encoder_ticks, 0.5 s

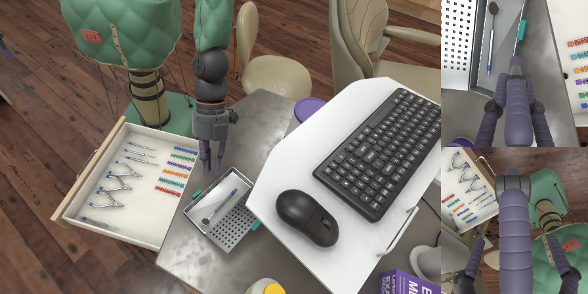R joints -24 32 16 84 -22 58 37, 532 11 972, 0 0 -100, 0 -100 0, 102. L joints 37 22 38 82 -159 4 121, 552 492 762, 51 14 -85, 12 -99 -9, 20. Torso joints 181. Camera 841 575 1290, -56 -12 -82, -25 97 3
1774,2413,2227,3005,1802,2712,2470,102,2471,2303,2484,2976,239,2099,3427,20,181

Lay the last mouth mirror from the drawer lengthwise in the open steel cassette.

1774,2413,2227,3005,1802,2712,2470,102,2383,2434,2254,3181,657,2308,3117,23,181
